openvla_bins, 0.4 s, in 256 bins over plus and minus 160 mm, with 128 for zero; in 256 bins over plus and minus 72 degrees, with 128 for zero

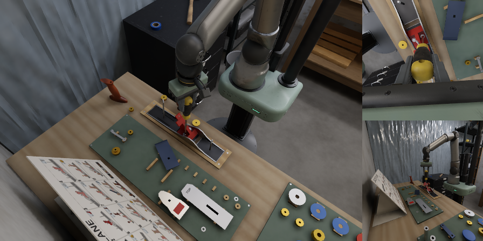R 19 -51 783, -2 57 82, -84 44 -33, 31. Base. Camera 1639, 3 -57 -82

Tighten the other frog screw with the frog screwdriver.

127 129 130 129 109 102 50 128 128 128
